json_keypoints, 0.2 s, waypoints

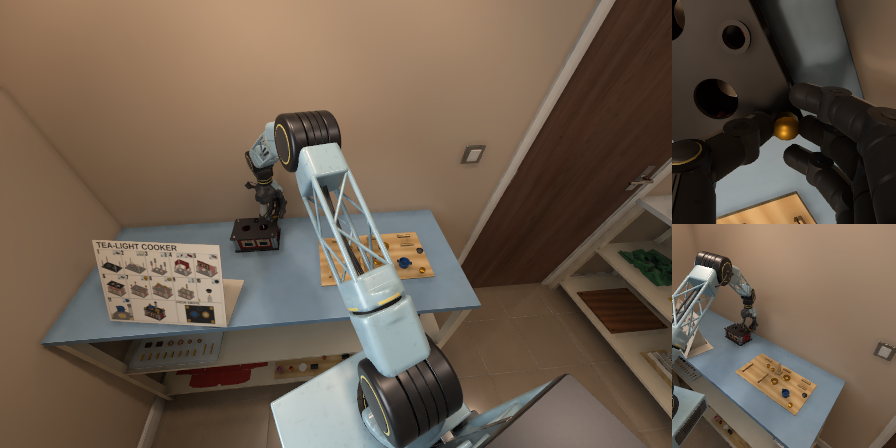R 880 26 994, 0 -1 -100, 63 -77 0, 19, tips 0 -20 176, 30 13 176, 0 22 179, -30 11 176. Base. Camera 12 165 1756, 63 -33 -70, -46 -89 0
{"arm": {"points": [880.5, 27.2, 1114.0, 867.9, 41.1, 993.9, 892.4, 11.2, 994.1], "thumb": [0.0, -20.0, 175.6], "index": [30.3, 12.9, 175.7], "middle": [0.0, 21.9, 178.8], "ring": [-30.3, 11.2, 175.9]}, "base": [0.0, 0.0, 0.000]}

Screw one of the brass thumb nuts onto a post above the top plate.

{"arm": {"points": [882.6, 26.3, 1114.5, 862.5, 32.6, 994.6, 901.2, 18.2, 994.5], "thumb": [0.0, -21.0, 175.6], "index": [30.3, 14.8, 175.7], "middle": [0.0, 22.9, 178.8], "ring": [-30.3, 12.5, 175.9]}, "base": [0.1, 0.0, 0.000]}
